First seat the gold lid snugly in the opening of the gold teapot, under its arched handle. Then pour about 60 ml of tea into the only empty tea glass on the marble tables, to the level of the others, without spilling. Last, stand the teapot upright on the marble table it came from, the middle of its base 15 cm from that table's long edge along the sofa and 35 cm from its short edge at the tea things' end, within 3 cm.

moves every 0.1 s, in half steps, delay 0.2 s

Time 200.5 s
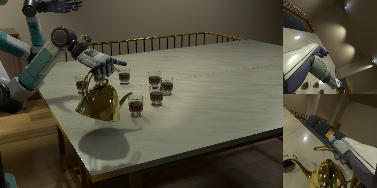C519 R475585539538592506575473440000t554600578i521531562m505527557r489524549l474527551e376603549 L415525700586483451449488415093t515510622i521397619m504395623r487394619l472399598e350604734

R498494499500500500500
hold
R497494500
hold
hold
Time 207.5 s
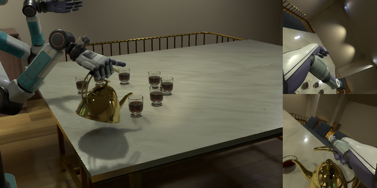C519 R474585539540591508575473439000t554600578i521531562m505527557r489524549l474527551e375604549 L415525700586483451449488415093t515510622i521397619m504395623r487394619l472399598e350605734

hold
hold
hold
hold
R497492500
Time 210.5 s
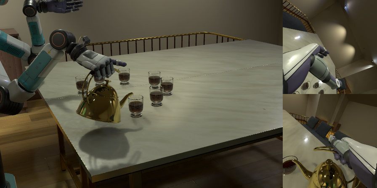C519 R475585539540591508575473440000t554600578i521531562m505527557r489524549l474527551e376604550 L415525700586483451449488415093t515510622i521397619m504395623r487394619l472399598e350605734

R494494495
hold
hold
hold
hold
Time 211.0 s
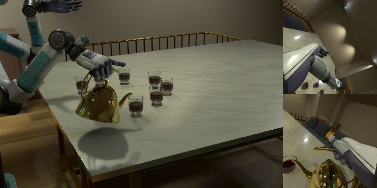C519 R474585538540591508575473439000t554600578i521531562m505527557r489524549l474527551e375604549 L415525700585483451449488415093t515510622i521397619m504395623r487394619l472399598e350605734

hold
hold
hold
hold
hold
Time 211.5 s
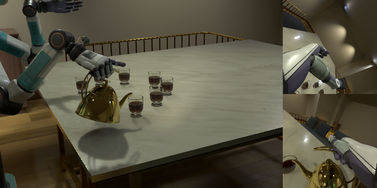C519 R474585538540591508575473439000t554600578i521531562m505527557r489524549l474527551e375604549 L415525700585483451449488415093t515510622i521397619m504395623r487394619l472399598e350605734

hold
hold
hold
hold
hold
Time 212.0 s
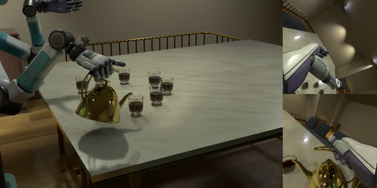C519 R474585538540591508575473439000t554600578i521531562m505527557r489524549l474527551e375604549 L415525700585483451449488415093t515510622i521397619m504395623r487394619l472399598e350605734

hold
hold
R498492503 L494498501
hold
R500494503
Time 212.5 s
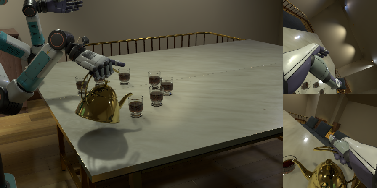C519 R474585538540591508574473439000t554600578i521531562m505527557r489524549l474527551e375604549 L415525699585483451449488415093t515510622i521397619m504395623r487394619l472399598e350605734

hold
hold
R497494500
L497498500e498496506
R496492499
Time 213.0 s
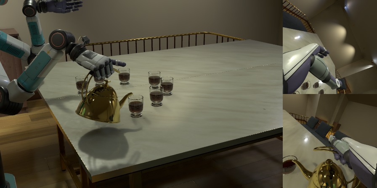C519 R474585538540591508575473439000t554600578i521531562m505527557r489524549l474527551e375604549 L415525700586483451449488415093t515510622i521397619m504395623r487394619l472399598e350605734

R496492499 L497498500
hold
hold
hold
hold
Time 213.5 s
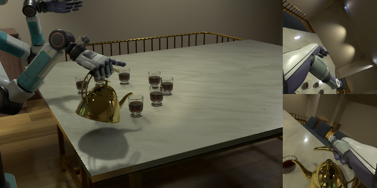C519 R474585538540591508575473439000t554600578i521531562m505527557r489524549l474527551e375604549 L415525700586483451449488415093t515510622i521397619m504395623r487394619l472399598e350604735

hold
hold
hold
hold
hold
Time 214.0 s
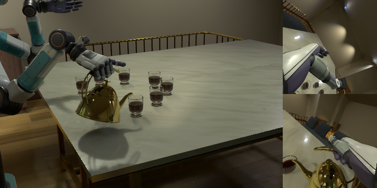C519 R474585538540591508575473439000t554600578i521531562m505527557r489524549l474527551e375604549 L415525700586483451449488415093t515510622i521397619m504395623r487394619l472399598e350604735

hold
hold
hold
hold
hold
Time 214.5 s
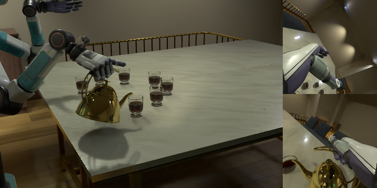C519 R474585538540591508575473439000t554600578i521531562m505527557r489524549l474527551e375604549 L415525700586483451449488415093t515510622i521397619m504395623r487394619l472399598e350604735

hold
hold
hold
hold
hold
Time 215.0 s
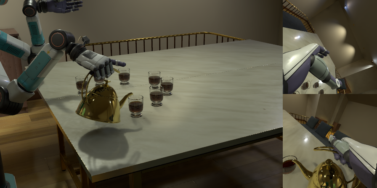C519 R474585538540591508575473439000t554600578i521531562m505527557r489524549l474527551e375604549 L415525700586483451449488415093t515510622i521397619m504395623r487394619l472399598e350604735

R497494500
R497494498
hold
hold
hold
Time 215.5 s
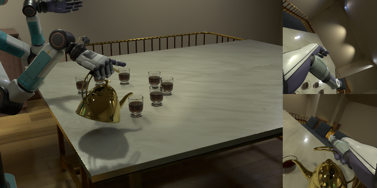C519 R474585538540591508575473439000t554600578i521531562m505527557r489524549l474527551e375604550 L415525700586483451449488415093t515510622i521397619m504395623r487394619l472399598e350604735

hold
hold
R499494504
hold
hold
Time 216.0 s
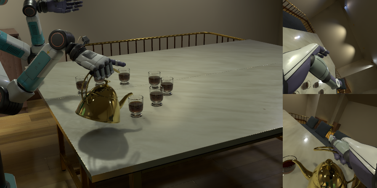C519 R474585538540591508575473439000t554600578i521531562m505527557r489524549l474527551e375604549 L415525700585483451449488415093t515510622i521397619m504395623r487394619l472399598e350604735

hold
hold
hold
hold
hold
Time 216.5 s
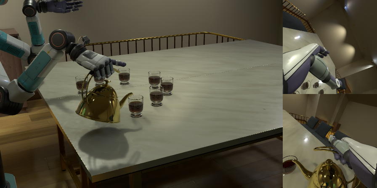C519 R474585539540591508575473439000t554600578i521531562m505527557r489524549l474527551e375604550 L415525700586483451449488415093t515510622i521397619m504395623r487394619l472399598e350604735

hold
R496492499
hold
R497494500
R500494503
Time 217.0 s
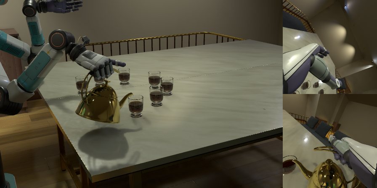C519 R474585538540591508574473439000t554600578i521531562m505527557r489524549l474527551e375604549 L415525699585483451449488415093t515510622i521397619m504395623r487394619l472399598e350604734

hold
R499492502
hold
hold
R494494498
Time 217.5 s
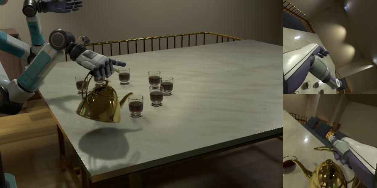C519 R474585539540591508575473439000t554600578i521531563m505527557r489524549l474527551e375604549 L415525700586483451449488415093t515510622i521397619m504395623r487394619l472399598e350604735

hold
hold
hold
hold
hold
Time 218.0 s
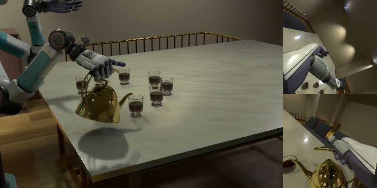C519 R474585538540591508575473439000t554600578i521531563m505527557r489524549l474527551e375604549 L415525700586483451449488415093t515510622i521397619m504395623r487394619l472399598e350604735

hold
hold
hold
hold
hold
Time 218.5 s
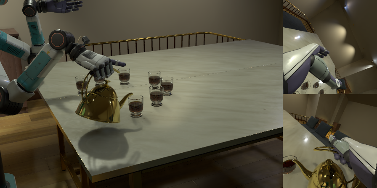C519 R474585538540591508575473439000t554600578i521531563m505527557r489524549l474527551e375604549 L415525700586483451449488415093t515510622i521397619m504395623r487394619l472399598e350604735

hold
hold
hold
hold
R497492500
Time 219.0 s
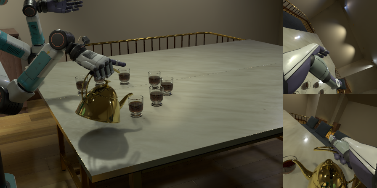C519 R474585538540591508575473439000t554600578i521531563m505527557r489524549l474527551e375604550 L415525700586483451449488415093t515510622i521397619m504395623r487394619l472399598e350604735

R498494499
hold
hold
hold
hold
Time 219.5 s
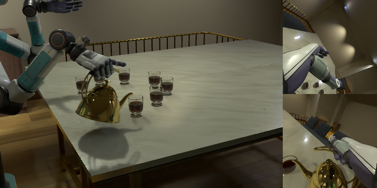C519 R474585538540591508575473439000t554600578i521531563m505527557r489524549l474527551e375604550 L415525700586483451449488415093t515510622i521397619m504395623r487394619l472399598e350604735

hold
hold
hold
hold
hold
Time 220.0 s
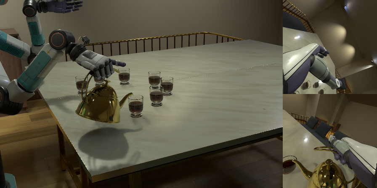C519 R474585538540591508575473439000t554600578i521531563m505527557r489524549l474527551e375604550 L415525700585483451449488415093t515510622i521397619m504395623r487394619l472399598e350604734

hold
hold
hold
hold
hold
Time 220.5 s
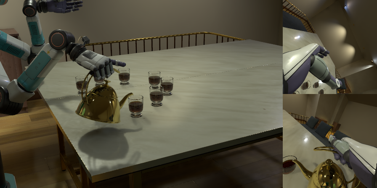C519 R474585538540591508575473439000t554600578i521531563m505527557r489524549l474527551e375604550 L415525700585483451449488415093t515510622i521397619m504395623r487394619l472399598e350604734

R496492502
Re496496495
R500494503
hold
R497494500
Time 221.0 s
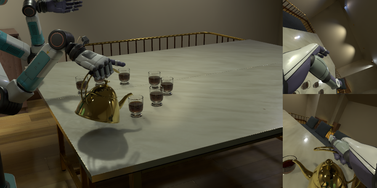C519 R474585538540591508575473439000t554600578i521531563m505527557r489524549l474527551e375604549 L415525700585483451449488415093t515510622i521397619m504395623r487394619l472399598e350604734

hold
hold
R496492499
R494492498
hold
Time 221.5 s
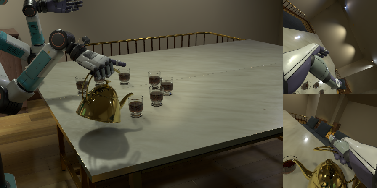C519 R474585539540591508575473439000t554600578i521531563m505527557r489524549l474527551e375604549 L415525700586483451449488415093t515510622i521397619m504395623r487394619l472399598e350604735

hold
hold
hold
hold
hold
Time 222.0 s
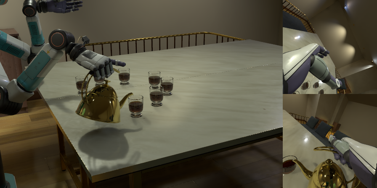C519 R474585538540591508575473439000t554600578i521531563m505527557r489524549l474527551e375604549 L415525700586483451449488415093t515510622i521397619m504395623r487394619l472399598e350604735

hold
hold
hold
hold
hold
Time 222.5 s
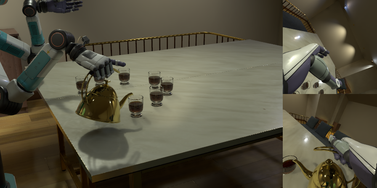C519 R474585538540591508575473439000t554600578i521531563m505527557r489524549l474527551e375604549 L415525700586483451449488415093t515510622i521397619m504395623r487394619l472399598e350604735

hold
hold
R497494500
R498494499
R502492494502500501500
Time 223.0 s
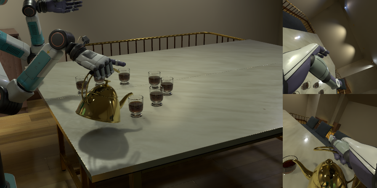C519 R474585539540591508575473439000t554600578i521531563m505527557r489524549l474527551e375604549 L414525700586483451449488415093t515510622i521397619m504395623r487394619l472399598e349604735

R507490490
R516492489500500500500
R521492486
R528490483501502498500
R535490484
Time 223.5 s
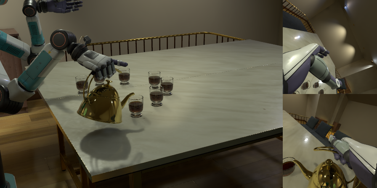C519 R477585537540591509575473439000t554600578i521531563m505527557r489524549l474527551e376602549 L415525700585483451449488415093t515510622i521397619m504395623r487394619l472399598e350604734

R544490486500500497500
R552490485499502494500
R560492488499504492500
R567492491497504490500
R571492496496504489500
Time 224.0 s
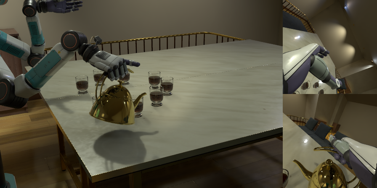C519 R488584532543590509573471438000t554600578i521531563m505527557r489524549l474527551e382596549 L415525700586483451449488415093t515510622i521397619m504395623r487394619l472399598e350604734

R574494499494506488500
R576496500494506488500
R576494500496506489500l500501497
R568492499496504489500
R563492500496504489500
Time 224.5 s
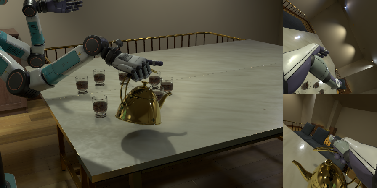C519 R510585531552585504567462436000t554600578i521531562m505527557r489524549l474527551e394589556 L415525700586483451449488415093t515510622i521397619m504395623r487394619l472399598e350604735

R557494501496504489500
R552494507497504490500
R545496507498504493500l499501497
R535502507496502495500
R522508504
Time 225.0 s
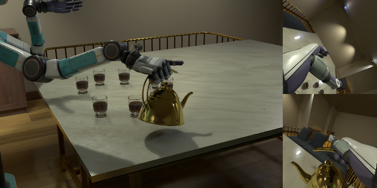C519 R527585529560580500560455435000t554600578i521531562m505527557r489524549l474527550e406578567 L415525700586483451449488415093t515510622i521397619m504395623r487394619l472399598e350604734

R510514503500500497500
R503516500
R498518499
R496514499501502498500
R496510499504502498500l500501497
